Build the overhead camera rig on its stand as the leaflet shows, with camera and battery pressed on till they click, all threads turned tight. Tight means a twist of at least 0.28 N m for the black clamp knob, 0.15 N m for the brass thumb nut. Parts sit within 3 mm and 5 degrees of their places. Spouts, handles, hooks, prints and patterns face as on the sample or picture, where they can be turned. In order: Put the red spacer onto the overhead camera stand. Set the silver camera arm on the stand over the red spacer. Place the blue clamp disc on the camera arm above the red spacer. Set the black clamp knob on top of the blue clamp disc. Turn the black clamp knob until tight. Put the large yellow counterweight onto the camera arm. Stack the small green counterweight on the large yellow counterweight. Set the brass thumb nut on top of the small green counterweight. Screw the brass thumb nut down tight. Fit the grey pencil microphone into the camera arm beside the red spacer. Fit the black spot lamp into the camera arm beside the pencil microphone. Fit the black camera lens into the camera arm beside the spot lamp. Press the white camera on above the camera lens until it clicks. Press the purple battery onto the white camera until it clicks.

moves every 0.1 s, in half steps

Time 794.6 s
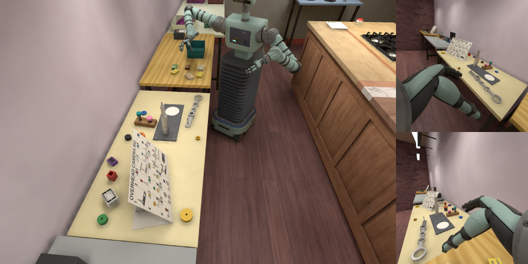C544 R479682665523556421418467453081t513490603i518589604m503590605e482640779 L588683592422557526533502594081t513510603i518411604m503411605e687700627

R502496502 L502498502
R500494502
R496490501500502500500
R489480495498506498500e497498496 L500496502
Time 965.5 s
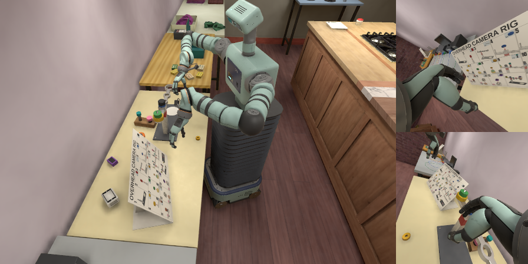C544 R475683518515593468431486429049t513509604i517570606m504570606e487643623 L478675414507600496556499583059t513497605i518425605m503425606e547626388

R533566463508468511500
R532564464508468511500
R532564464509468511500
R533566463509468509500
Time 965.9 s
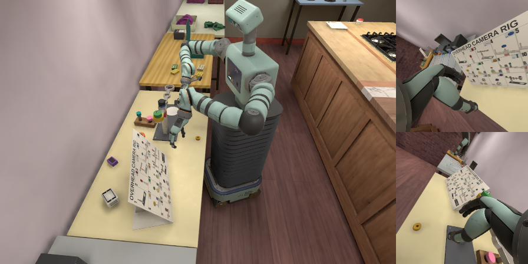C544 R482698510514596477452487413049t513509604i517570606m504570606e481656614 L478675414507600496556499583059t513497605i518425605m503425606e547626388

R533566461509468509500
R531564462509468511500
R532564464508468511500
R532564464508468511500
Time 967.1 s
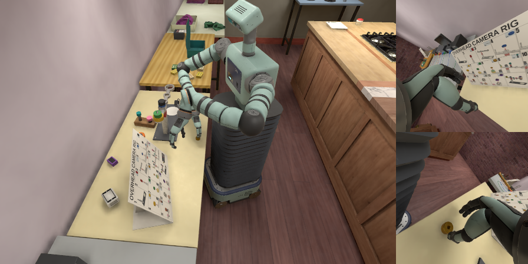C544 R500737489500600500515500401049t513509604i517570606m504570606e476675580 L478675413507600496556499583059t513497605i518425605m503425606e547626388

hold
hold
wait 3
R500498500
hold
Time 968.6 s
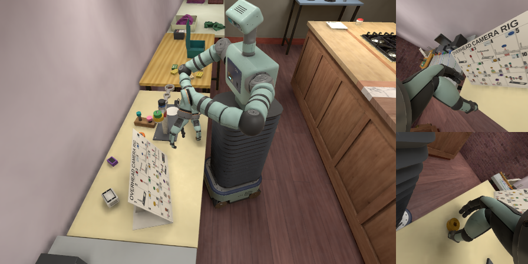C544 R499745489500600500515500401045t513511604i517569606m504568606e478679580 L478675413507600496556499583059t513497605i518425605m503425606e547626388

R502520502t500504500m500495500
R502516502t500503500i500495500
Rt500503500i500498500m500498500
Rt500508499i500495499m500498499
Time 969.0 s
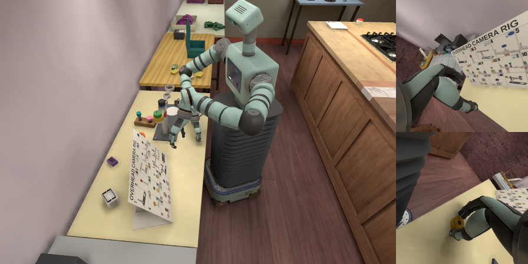C544 R499748489500600500515500401037t513515604i517565606m504564606e480681579 L478675413507600496556499583059t513497605i518425605m503425606e547626388

R502498502t500503500i500496500m500497500
Rt500504500i500495500m500495500
Rt500503500i500496500m500495500
Ri500494500m500495500
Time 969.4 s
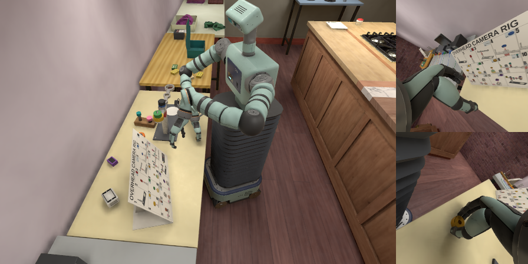C544 R500749489500600500515500401026t513520604i517559605m504559605e480681579 L478675413507600496556499583059t513497605i518425605m503425606e547626388

Rt500504500i500494500m500495500
Rt500499500i501500500m500495500
Rt500504499i500498499m500499499
Rt500509498i500496499m500499499
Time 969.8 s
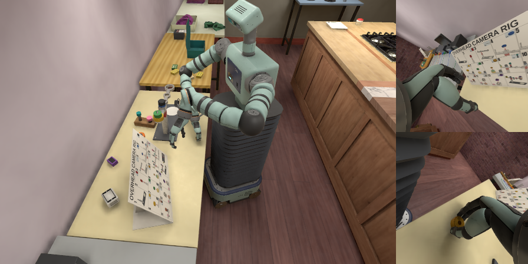C544 R500749489500600500515500401025t513520604i518557605m504557605e480681579 L478675413507600496556499583059t513497605i518425605m503425606e547626388

Rt501514497i500492498m500498499
Rt501512497i500493498m500497499
Rt501512497i500492498m500495498
Ri499492498
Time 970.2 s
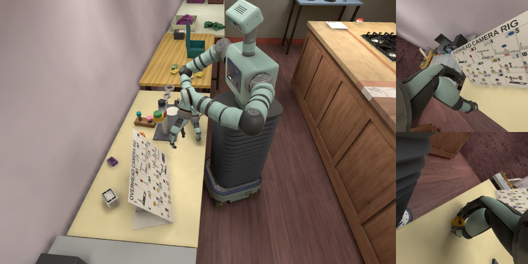C544 R500749489500600500515500401022t513522604i518556605m504557605e480681579 L478675413507600496556499583059t513497605i518425605m503425606e547626388

hold
Rm500495499
hold
R500494502
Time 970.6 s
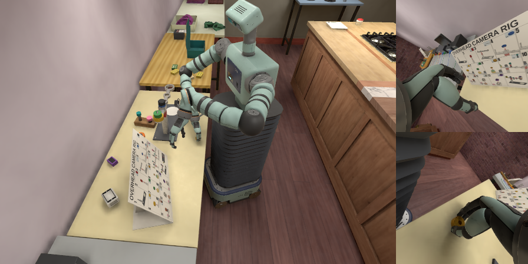C544 R500749489500600500515500401022t513522604i518556605m504557605e480681579 L478675413507600496556499583059t513497605i518425605m503425606e547626388

R500482502
R502464500
R498442500500498500500
R494422501
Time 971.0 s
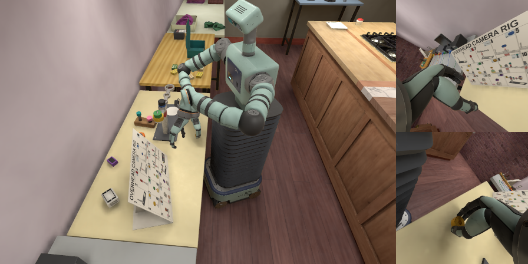C544 R499739489500600500516500401022t513522604i518556605m504557606e477677580 L478675413507600496556499583059t513497605i518425605m503425606e547626388

R486408498500496500500
R479402497500494500500
R479398497500492498500
R477396497500492498500
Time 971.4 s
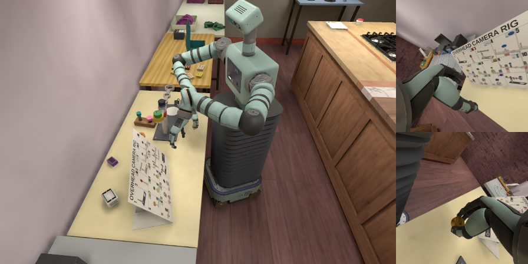C544 R494718488501600500520500402022t513522604i518556605m504557606e470661579 L478675413507600496556499583059t513497605i518425605m503425606e547626388

R477396497500492500500
R477398497500492500500
R477398497502494500500
R477398497502494500500
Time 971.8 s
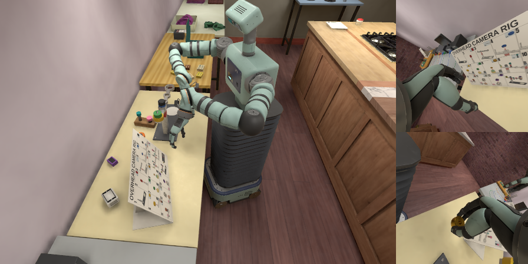C544 R489696487500600501525501403022t513522604i518556605m504557606e466643579 L478675413507600496556499583059t513497605i518425605m503425606e547626388

R477398497500492498500
R475400495500492498500
R461408493500492500500
R442424491500492500500
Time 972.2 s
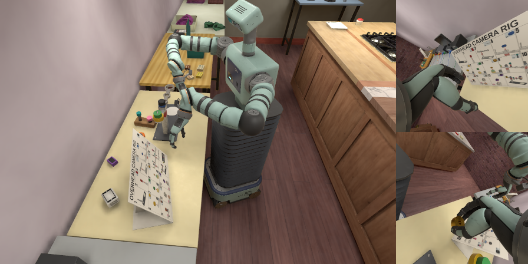C544 R481675485501600501531501405022t513522604i518556605m504557606e466630579 L478675413507600496556499583059t513497605i518425605m503425606e547626388

R424452488500492498500
R409476484500492500500
R403490483500494500500
R403498483500494500500
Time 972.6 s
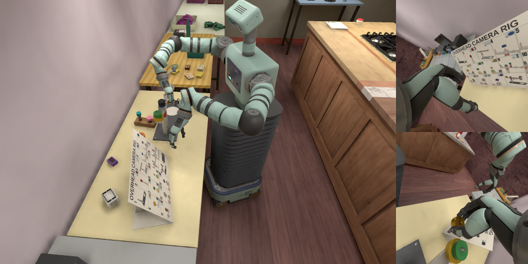C544 R460670481502600501537500407022t513522604i517556605m504557606e466631573 L478675413507600496556499583059t513497605i518425605m503425606e547626388

R405500482500494502500
R413502485500496502500
R444514491500498502500
R475524497
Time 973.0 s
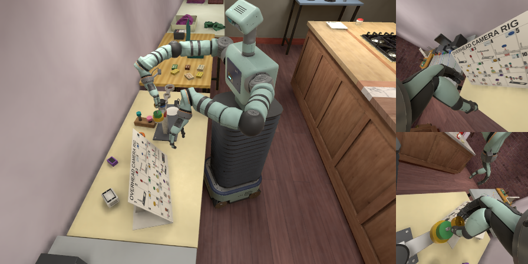C544 R445673478502600501540500408022t513522604i517556605m504557606e466634562 L478675413507600496556499583059t513497605i518425605m503425606e547626388

R494518503500500502500
R501504504
hold
hold
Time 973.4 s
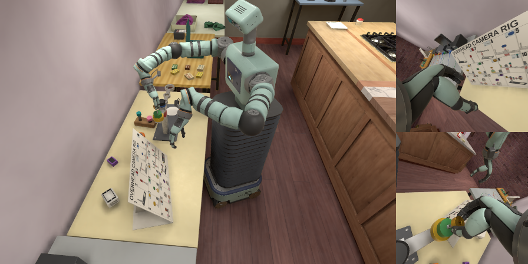C544 R444674478502600501540500408022t513522604i517556605m504557606e466636561 L478675413507600496556499583059t513497605i518425605m503425606e547625388

R503512504500500502500
R503526506498500502500
R503526504
R503520504
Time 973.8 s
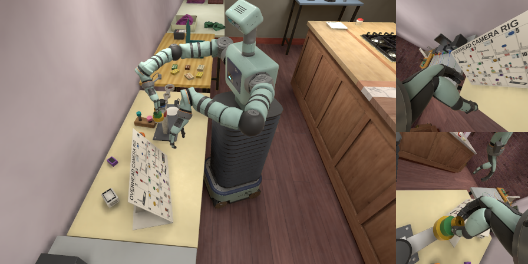C544 R444680478501600501540500408022t513522604i517556605m504557606e466639562 L478675413507600496556499583059t513497605i518425605m503425606e547626388

R503514504
R504512503
R503508504
hold
hold
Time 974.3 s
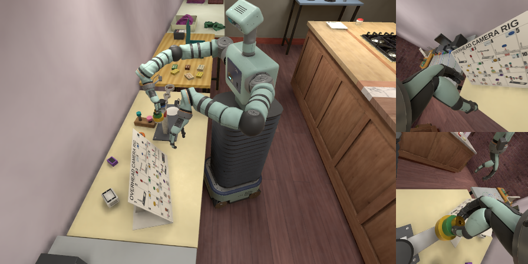C544 R444682478501600500540500408022t513522604i517556605m504557605e466640562 L478675413507600496556499583059t513497605i518425605m503425606e547626388

R501500504500510502500
R500498502498524502500e496490517
R500498502498552502500
R500498502500578500500
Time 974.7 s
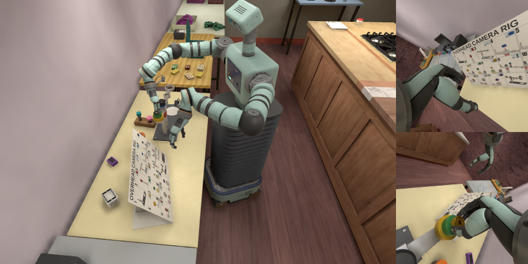C544 R444682478499600500520500402022t513522604i518556605m504557605e466638567 L478675413507600496556499583059t513497605i518425605m503425606e547626388

R500498502500588500500
R500498502500590500500
R500498502500590500500
R500500502500590500500
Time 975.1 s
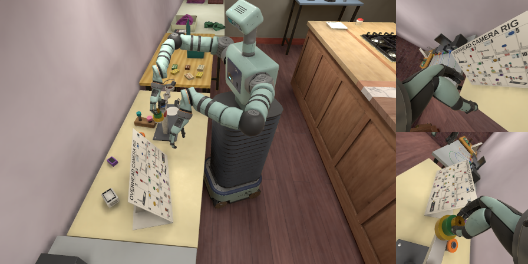C544 R444682477500600501455501411022t513522604i518556605m504557605e466624570 L478675413507600496556499583059t513497605i518425605m503425606e547626388

R500500502498592500500
R501498504498592500500t500508498i500494498m500496498
R501500504500592500500t500503500i500498500m500499500
R501500504502584500500t500499500i500501500m500501500
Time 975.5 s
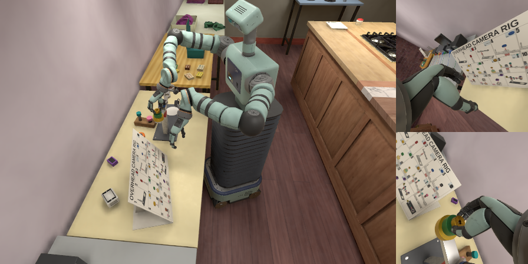C544 R444682477500600500408500460023t513522604i518557605m504557605e469615559 L478675413507600496556499583059t513497605i518425605m503425606e547626388

R501498504502552502500t500499500i500501500m500501500
R501498504500518502500t500498500i500502500m500502500
R501498504500504500500t500498500i500503500m500503500
Rt500496500i500504500m500504500
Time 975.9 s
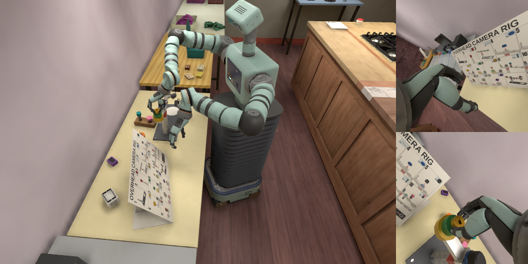C544 R444682477500600500401500483027t513519604i518559605m504559606e471613552 L478675413507600496556499583059t513497605i518425605m503425606e547626388

hold
Rm500502500
Rt500499500
R504496501i500501500
